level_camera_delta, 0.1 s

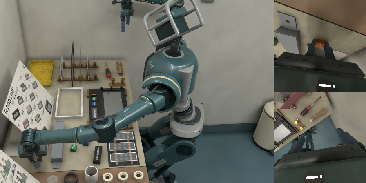R -17 814 1785, 0 100 0, 22 0 98, 110. L -385 1101 953, -8 94 34, -98 0 -22, 29. Base. Camera 1124, 4 59 81, 100 -7 0

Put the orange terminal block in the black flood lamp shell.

L502487495500500500489 B500500500
